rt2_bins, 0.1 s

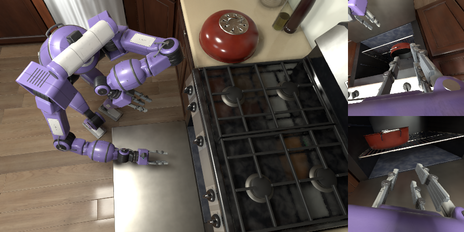R 684 -29 424, 76 60 -25, 50 -79 -35, 43. L 484 54 767, 56 42 -72, -60 80 0, 36. Camera 886 -315 1800, -21 36 -91, 80 60 5

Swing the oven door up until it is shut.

0 113 116 127 140 135 124 169 128 128 128 128 128 128 183
